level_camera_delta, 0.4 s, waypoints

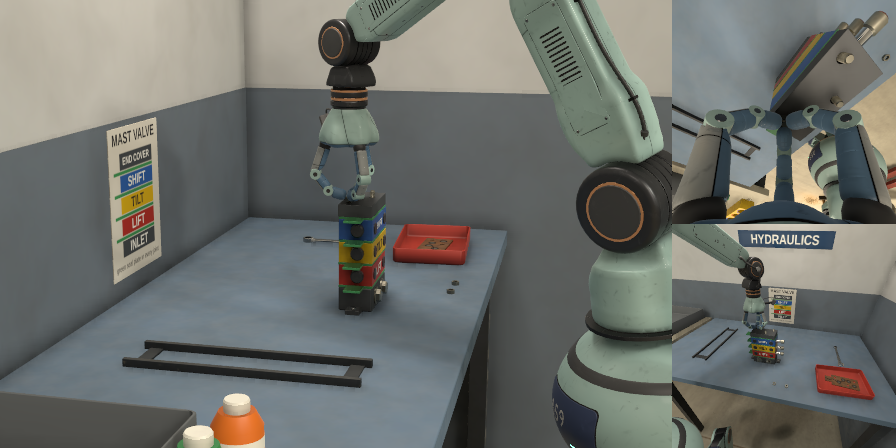R 21 321 1619, 0 100 0, 100 0 -9, 7, tips 0 -12 132, 10 6 132, -10 6 132. Base. Camera 505, 0 22 98, 100 0 0

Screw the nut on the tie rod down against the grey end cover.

R501501499500558500499t500499500i501501500m499501500 B500500500
